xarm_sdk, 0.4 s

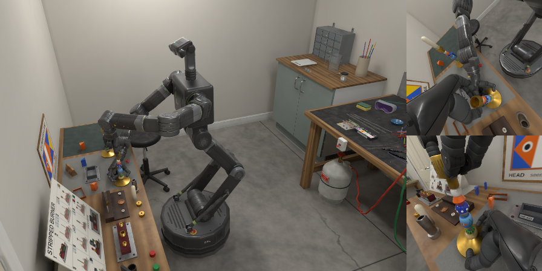R 486 240 865, -24 69 -69, 94 34 1, 36, tips 15 12 112, 15 83 114, 6 43 74, -10 40 66, -22 39 60. L 485 241 1034, 2 31 -95, 5 95 31, 25, tips 15 -26 124, 23 -66 125, 6 -66 125, -10 -42 56, -22 -41 51. Base. Camera 522 1670 1943, -29 -81 -51, -94 34 -1
right.set_servo_cartesian([485.7, 239.7, 865.3, 178.9, -46.6, 110.8])
right.set_gripper_position(322)
right.move_thumb(14.9, 11.5, 112.0)
right.move_index(15.1, 82.5, 113.6)
right.move_middle(6.4, 43.3, 74.1)
right.move_ring(-9.8, 40.2, 65.7)
right.move_little(-21.6, 38.9, 59.8)
left.set_servo_cartesian([485.4, 240.5, 1034.5, 161.9, 0.4, 177.1])
left.set_gripper_position(224)
left.move_thumb(14.5, -26.0, 124.4)
left.move_index(23.3, -66.5, 125.1)
left.move_middle(6.4, -66.3, 125.4)
left.move_ring(-10.4, -42.0, 56.1)
left.move_little(-21.7, -41.4, 51.2)
base.move(0.0, 0.0, 0.0)

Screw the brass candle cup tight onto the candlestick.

right.set_servo_cartesian([485.1, 237.6, 855.3, 180.1, -46.1, 109.8])
right.set_gripper_position(305)
right.move_thumb(10.9, 12.6, 112.0)
right.move_index(13.1, 81.5, 113.5)
right.move_middle(6.4, 43.1, 73.6)
right.move_little(-21.4, 38.9, 59.9)
left.set_servo_cartesian([484.3, 241.7, 1033.0, 162.0, 0.3, 119.0])
left.set_gripper_position(92)
left.move_thumb(15.5, -34.8, 122.5)
left.move_index(23.3, -63.2, 124.1)
left.move_middle(6.5, -60.4, 123.5)
left.move_ring(-10.7, -42.3, 55.7)
left.move_little(-21.1, -40.7, 51.4)
